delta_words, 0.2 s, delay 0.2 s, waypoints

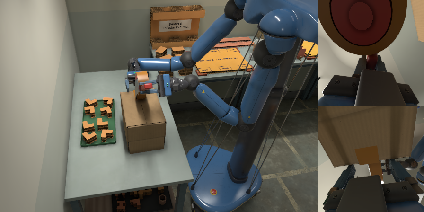R -85 841 1091, 17 3 -99, 99 0 17, 94. L -52 692 901, -98 0 -22, 14 76 -64, 26. Base. Camera 1048, 2 66 75, 100 -3 0

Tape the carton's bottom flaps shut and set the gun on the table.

R down 12 near 2 tipaway 2 open 1 L right 2 down 5 near 25 tipnear 1 tipright 1 close 26 B500500500
